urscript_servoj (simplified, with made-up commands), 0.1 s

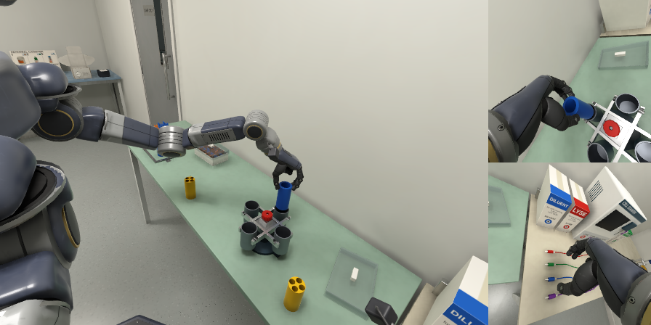R joints 85 75 -80 79 65 -60 14, 498 -548 192, 0 0 -100, 94 -34 0, 64, tips 15 7 124, 24 86 126, 6 86 125, -10 40 66, -21 39 59. L joints 2 67 -50 61 34 -74 23, 647 -23 211, 0 0 -100, -94 34 0, 36, tips 15 -20 124, 24 -71 125, 6 -71 125, -10 -43 56, -22 -42 51. Torso joints 642. Base. Camera 212 -481 657, 44 74 -51, 88 -48 5
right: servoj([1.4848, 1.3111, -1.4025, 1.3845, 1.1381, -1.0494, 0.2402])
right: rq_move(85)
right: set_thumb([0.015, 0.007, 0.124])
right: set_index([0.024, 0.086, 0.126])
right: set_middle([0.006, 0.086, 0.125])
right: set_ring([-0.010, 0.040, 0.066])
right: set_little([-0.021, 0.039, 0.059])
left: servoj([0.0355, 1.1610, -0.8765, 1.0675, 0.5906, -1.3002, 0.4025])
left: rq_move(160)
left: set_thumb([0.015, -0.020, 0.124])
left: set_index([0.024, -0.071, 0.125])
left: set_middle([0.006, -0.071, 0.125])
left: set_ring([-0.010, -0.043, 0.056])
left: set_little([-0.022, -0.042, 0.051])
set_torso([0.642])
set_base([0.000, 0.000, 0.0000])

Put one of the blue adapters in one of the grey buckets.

right: rq_move(83)
right: set_middle([0.006, 0.087, 0.125])
right: set_ring([-0.010, 0.040, 0.065])
left: servoj([0.0338, 1.1458, -0.8804, 1.0640, 0.5812, -1.2851, 0.4043])
left: rq_move(199)
left: set_thumb([0.017, -0.045, 0.118])
left: set_index([0.022, -0.060, 0.122])
left: set_middle([0.006, -0.061, 0.122])
left: set_ring([-0.011, -0.043, 0.056])
left: set_little([-0.021, -0.041, 0.051])
set_base([0.000, 0.000, -0.0001])
